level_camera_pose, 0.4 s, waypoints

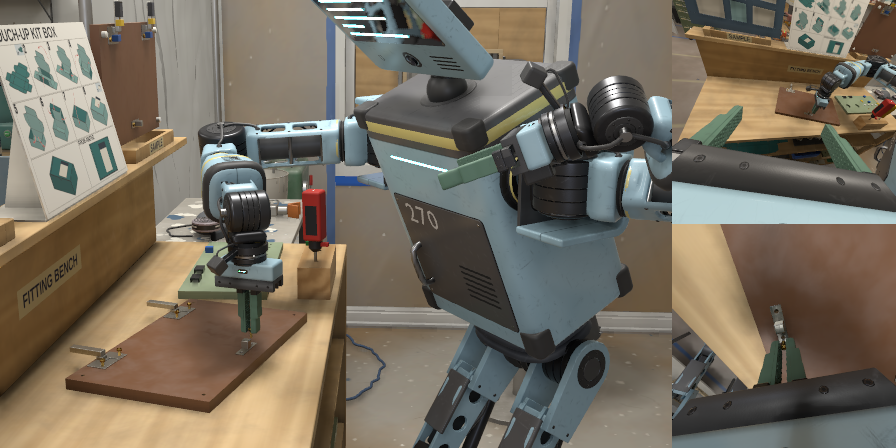R -151 544 1435, 1 100 0, -95 1 33, 8. L 159 203 1093, -87 39 30, 33 1 94, 110. Base. Camera 600, 0 24 97, 100 0 0
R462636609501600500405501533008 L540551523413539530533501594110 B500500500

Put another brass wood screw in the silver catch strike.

R462636609500600500406500533000
